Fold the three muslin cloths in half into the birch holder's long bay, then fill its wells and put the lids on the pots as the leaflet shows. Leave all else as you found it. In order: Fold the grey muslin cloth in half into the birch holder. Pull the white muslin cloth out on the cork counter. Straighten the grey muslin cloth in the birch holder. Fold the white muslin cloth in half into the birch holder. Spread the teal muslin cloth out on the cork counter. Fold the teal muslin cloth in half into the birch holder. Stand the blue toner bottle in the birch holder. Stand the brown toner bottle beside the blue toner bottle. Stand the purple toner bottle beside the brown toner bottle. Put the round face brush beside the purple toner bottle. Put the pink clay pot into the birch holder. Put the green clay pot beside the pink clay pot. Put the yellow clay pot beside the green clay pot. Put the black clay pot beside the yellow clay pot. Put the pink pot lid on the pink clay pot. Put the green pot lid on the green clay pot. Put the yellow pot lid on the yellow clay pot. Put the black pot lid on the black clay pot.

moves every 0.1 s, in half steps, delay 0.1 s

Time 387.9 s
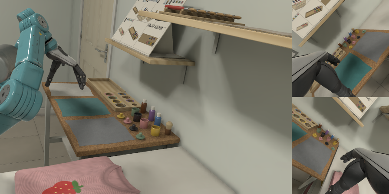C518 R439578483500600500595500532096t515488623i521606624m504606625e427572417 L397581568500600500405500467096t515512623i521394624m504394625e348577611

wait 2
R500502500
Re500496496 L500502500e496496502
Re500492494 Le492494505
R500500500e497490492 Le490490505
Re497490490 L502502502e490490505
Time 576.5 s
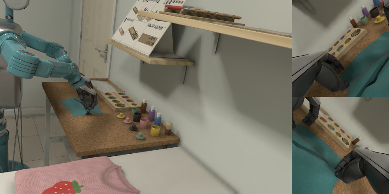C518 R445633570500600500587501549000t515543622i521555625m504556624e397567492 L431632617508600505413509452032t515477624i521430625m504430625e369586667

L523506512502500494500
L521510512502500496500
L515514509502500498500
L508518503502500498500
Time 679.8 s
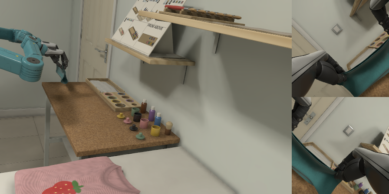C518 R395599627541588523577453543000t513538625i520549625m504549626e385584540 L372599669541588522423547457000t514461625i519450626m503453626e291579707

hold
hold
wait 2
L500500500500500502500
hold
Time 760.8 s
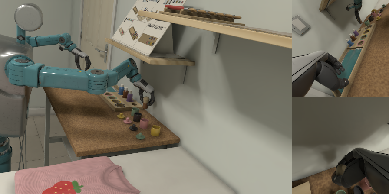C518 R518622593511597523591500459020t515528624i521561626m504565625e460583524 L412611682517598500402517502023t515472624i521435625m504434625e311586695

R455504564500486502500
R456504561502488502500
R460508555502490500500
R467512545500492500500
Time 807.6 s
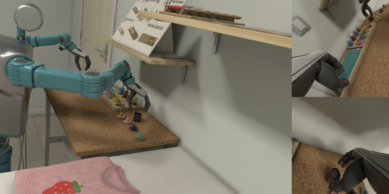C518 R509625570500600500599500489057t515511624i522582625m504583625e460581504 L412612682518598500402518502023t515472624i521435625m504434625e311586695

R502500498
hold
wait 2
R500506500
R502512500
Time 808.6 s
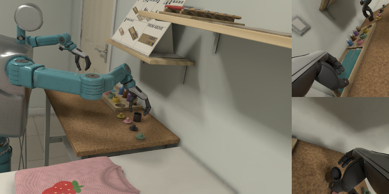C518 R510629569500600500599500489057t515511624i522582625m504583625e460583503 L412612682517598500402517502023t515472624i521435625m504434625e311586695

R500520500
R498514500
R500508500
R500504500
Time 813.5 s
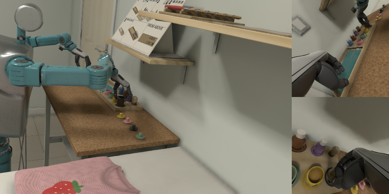C518 R485625602500600500599500489035t516521624i522571625m504571625e459581532 L412612682517598500402517502023t515472624i521435625m504434625e311586695

R500506498
R502508498
R502510500
R500510500
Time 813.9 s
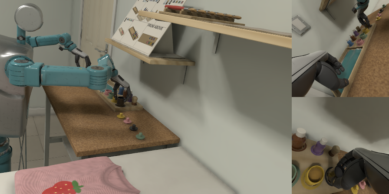C518 R485626602500600500599500489035t516521624i522571625m504571625e459581531 L412612682517598500402517502023t515472624i521435625m504434625e311586695

R498510500
R500510500
R500510500
R500512500
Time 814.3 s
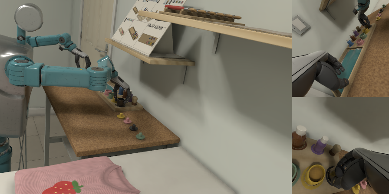C518 R485628602500600500599500489035t515521624i522571625m504572625e459582531 L412611682517598500402517502023t515472624i521435625m504434625e311586695

R500510500
R500510500
R500510500
R500510500
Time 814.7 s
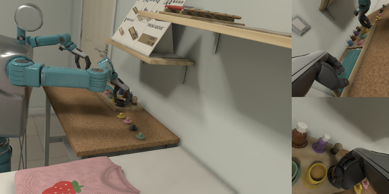C518 R485631602500600500599500489035t515521624i522571625m504572625e459584531 L412612682517598500402517502023t515472624i521435625m504434625e311586695

R500508500
hold
R500500500
hold
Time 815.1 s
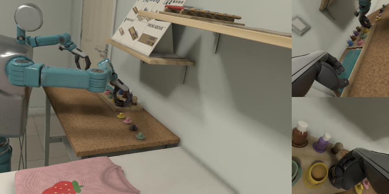C518 R485632602500600500599500489035t515521624i522570625m504571625e459584531 L412611682518598500402518502023t515472624i521435625m504434625e311586695

hold
Rt502517496m500493498
hold
hold
Rt502516497i499490498
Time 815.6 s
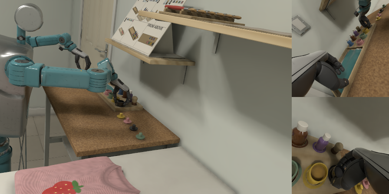C518 R485631602500600500599500489035t516521624i522570625m504571625e459584531 L412612682517598500402517502023t515472624i521435625m504434625e311586695

Rt501508499i500495499m500497499
Rt499500500i501500500m501500500
Rt500499500i500501500m500501500
Rt500499500i500502500m500502500
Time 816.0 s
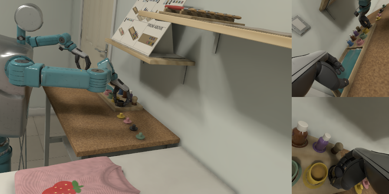C518 R485631602500600500599500489038t516519624i522572625m504573625e459584531 L412612682517598500402517502023t515472624i521435625m504434625e311586695

Rt500498500i499502500m500502500
Rt500497500i500503500m500503500
Rt500492500i500508500m500508500
Rt500494500i500507500
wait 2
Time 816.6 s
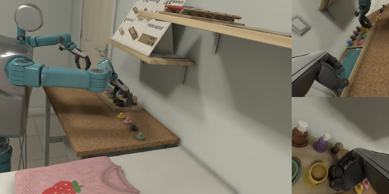C518 R485632602500600500599500489053t515513624i522580625m504581625e459584531 L412612682517598500402517502023t515472624i521435625m504434625e311586695

hold
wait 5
R500494500
R500482500
R500468498
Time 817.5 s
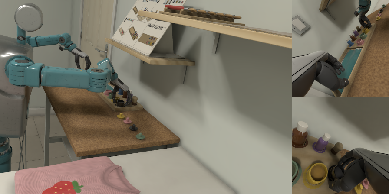C518 R485630602500600500599500489054t515512624i522580625m504582625e459583531 L412612682517598500402517502023t515472624i521435625m504434625e311586695

R502456494
R508462473
R518480445
R525496426
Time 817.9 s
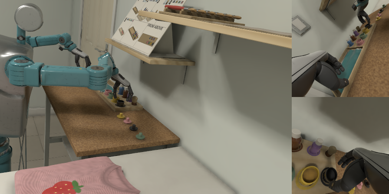C518 R486623598500600500599500489054t515512624i522580625m504582625e460581529 L412612682518598500402518502023t515472624i521435625m504434625e311586695

R524502420e504498419
R524506422e500498420
R524510422e496504422
R524514422e490508425
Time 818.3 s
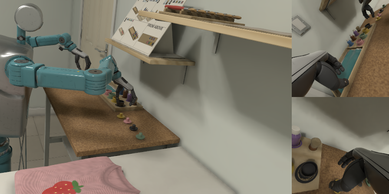C518 R492624580500600500599500489054t515512624i522580625m504582625e461581509 L412612682518598500402518502023t515472624i521435625m504434625e311587695

R524516422e486508423
R521516428
R517516439
R515510455
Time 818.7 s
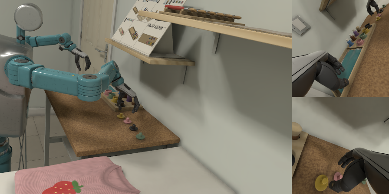C518 R496627564500600500599500489054t515512624i522580625m504582625e458583495 L412612682517598500402517502023t515472624i521435625m504434625e311586695

R512508467
R506506479
hold
R500500498
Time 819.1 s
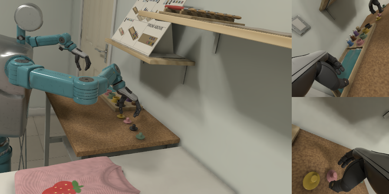C518 R498629560500600500599500489054t515512624i522580625m504582625e456583491 L412612682517598500402517502023t515472624i521435625m504434625e311586695

hold
hold
R500504500t500505500i499497500m500497500
R502510500t500510500i499491500m500491500
R502516500t500512500i500488500m500488500
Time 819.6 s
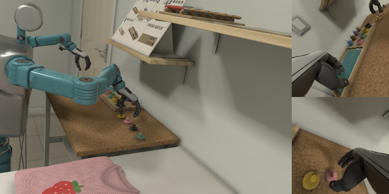C518 R498629559500600500599500489050t515514624i521579625m504580625e456584490 L412612682517598500402517502023t515472624i521435625m504434625e311586695

R502520498t500502500i500499500m500499500
R502522498t500507499i500497499m500499499
R500524500t500502500i500497500m500496500
R500520500t500503500i500496500m500495500
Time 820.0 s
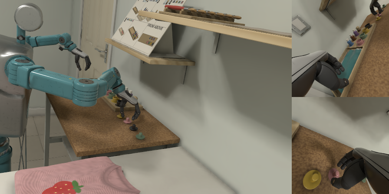C518 R498634559500600500599500489033t516524624i521571625m504573625e456586490 L412612682517598500402517502023t515472624i521435625m504434625e311586695

R500512500t500501500m500496500
R500506500t500505499i500498499m500499499
Rt500501500i500499500m500499500
Rt500503500i500498500m500499500
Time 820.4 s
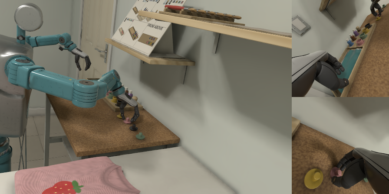C518 R498636559500600500599500489027t516526624i521568625m504569625e456587490 L412612682517598500402517502023t515472624i521435625m504434625e311586695

Rt500508498i500495499m500497499
Rt500499500i500501500m500500501
Rt499502501i500497501m500496501
hold
Rm500494500
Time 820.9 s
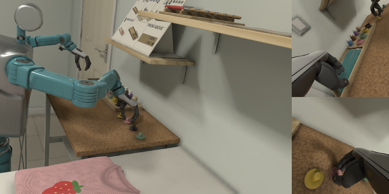C518 R498636559500600500599500489023t515529624i521567625m504567626e456587490 L412612682517598500402517502023t515472624i521435625m504434625e311586695

Rt500505500i500494500m500494500
Rt500506500i500494500m500494500
Ri500494500m500494500
Rt500501500i500493500m500494500
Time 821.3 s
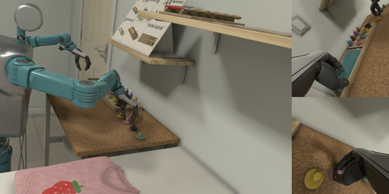C518 R498636559500600500599500489011t515533625i521559626m504560626e456587490 L412612682517598500402517502023t515472624i521435625m504434625e311586695

Rt500502499i500498499m500498499
Rt501509497i500495498m500497498
Rt502516495i499494497m500497498
Rt502519494i499491496m500495497
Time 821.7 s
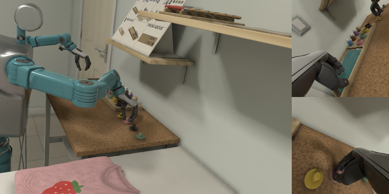C518 R498636559500600500599500489009t515533625i521557626m504558626e456587490 L412612682517598500402517502023t515472624i521435625m504434625e311586695

Rt501512496i499494497m500496498
hold
Ri500493498
Rt500511497
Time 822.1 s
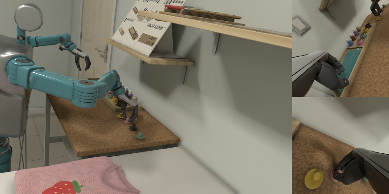C518 R498636559500600500599500489007t516535624i521557625m504558625e456587490 L412612682517598500402517502023t515472624i521435625m504434625e311586695

hold
hold
hold
hold
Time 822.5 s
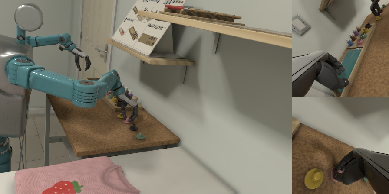C518 R498636559500600500599500489007t515535624i521557625m504558626e456587490 L412612682517598500402517502023t515472624i521435625m504434625e311586695

hold
R500488500
R500474500500498498500
R498460502
R497452508e502474506
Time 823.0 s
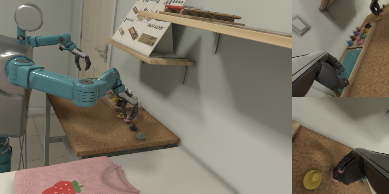C518 R498632559501600500599499490007t515535624i521557625m504558626e456586490 L412612682517598500402517502023t515472624i521435625m504434625e311586695

R488452533
R480462558
R473476572
R472484578
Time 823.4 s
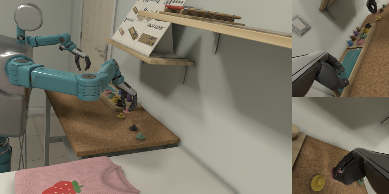C518 R495623568501600500600499490007t515535624i521557625m504558626e458581496 L412612682517598500402517502023t515472624i521435625m504434625e311586695

R472488580
R470490580e510488577
R468492581t500513496i499493497m501494498e504486578
R468494579t500512496
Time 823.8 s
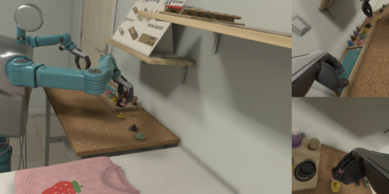C518 R489621584501600500599499490007t515535624i521557625m504558626e461580512 L412612682517598500402517502023t515472624i521435625m504434625e311586695

R466494579t500511497i499494498m501495498
R464500579t500513496i499493498
R464500579t500514495i499492497m500494497
R464500577t500516494i499490496m500493496e482494580
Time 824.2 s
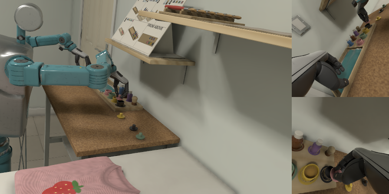C518 R481620601500600500599499490007t515535624i521557625m504559626e460579529 L412612682517598500402517502023t515472624i521435625m504434625e311586695

R462500577e478492576
R462500577m501493497e474496576
R464500577t501515495i500491497e468498577
R464500577e463498573
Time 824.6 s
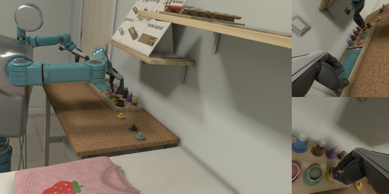C518 R473620618500600500599500490007t514536624i521556625m504559625e455578545 L412612682517598500402517502023t515472624i521435625m504434625e311586695

R462500577e457496573
R464502575e451488574
R469504567e452486562
R472508554e458494551
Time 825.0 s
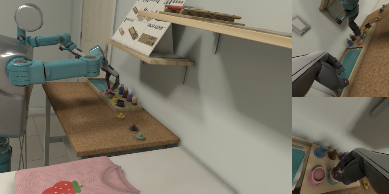C518 R466621634500600500599500490007t515536624i522556625m504559626e446577561 L412611682517598500402517502023t515472624i521435625m504434625e311586695

R481510540e467502537
R486508527
R493506515t501511497i499494498m500494498
hold
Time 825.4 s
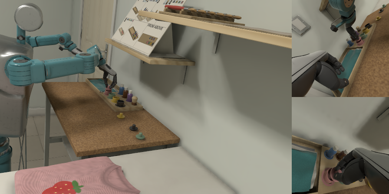C518 R462622641500600500599499490007t515536624i522556625m504559626e438576570 L412611682517598500402517502023t515472624i521435625m504434625e311586695

hold
hold
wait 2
R502502502
R502506502
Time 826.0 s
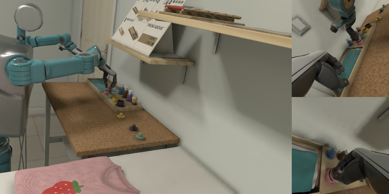C518 R462623642501600500599499490007t515535625i521556625m504559626e437577571 L412612682517598500402517502023t515472624i521435625m504434625e311586695

R500508500
R500506500
R500506500
R500508500
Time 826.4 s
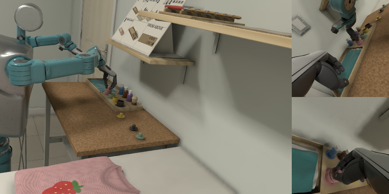C518 R462624642501600500599499490007t515535625i521556625m504559626e437578571 L412612682517598500402517502023t515472624i521435625m504434625e311586695

R500508500
R500506500
R500506500
Rt501512496m501494497
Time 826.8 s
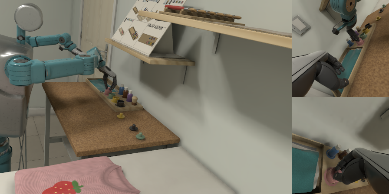C518 R462625642501600500599499490007t515535625i521556625m504558626e437578571 L412611682518598500402518502023t515472624i521435625m504434625e311586695

R500500500t501514495i499492497
Rt501515495m501493497
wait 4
Rt501514495
R500504500t501511496i499494497m500494497
R500508500
R500510500i500494498
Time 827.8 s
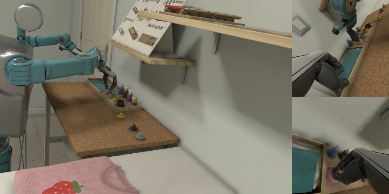C518 R462625642501600500599499490007t515535624i521556625m504559626e437578571 L412611682518598500402518502023t515472624i521435625m504434625e311586695

R500512500t501513496i500493498
Rt501514495i500492497m500493497
Rt501515495i499491497
hold
hold
R502514500t502515495
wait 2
R502502502500500500500
R502504500
